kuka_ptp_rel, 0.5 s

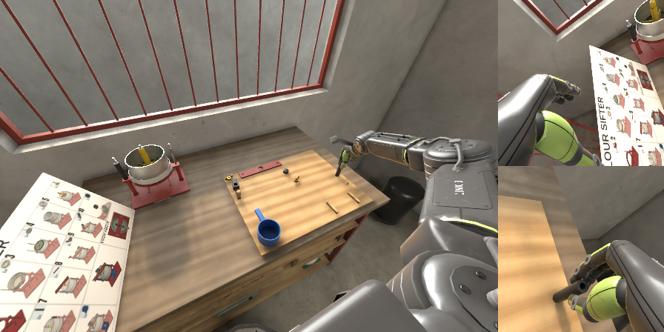R joints 85 71 -119 53 85 -31 41, 482 -695 82, 0 1 -100, 70 -71 -1, 10, tips 15 34 124, 24 60 126, 6 57 125, -10 40 63, -21 40 57. L joints 83 77 -38 125 83 -106 51, 375 343 416, 1 0 -100, -98 -17 -1, 96, tips 15 12 123, 21 -106 124, 4 -106 125, -13 -107 122, -28 -104 102. Torso joints 466. Base. Head -25 42. Camera 98 -37 642, 67 -32 -67, -43 -90 0

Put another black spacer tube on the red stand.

R: PTP_REL {A1 1.84, A2 1.02, A3 0.45, A4 1.26, A5 -1.18, A6 -1.76, A7 -0.13}
R: GRIP(0.0)
R: SET_index({index_x -0.1, index_y -1.1, index_z -0.4})
R: SET_ring({ring_x 0.0, ring_y 0.9, ring_z -2.8})
R: SET_little({little_x 0.2, little_y 0.8, little_z -3.2})
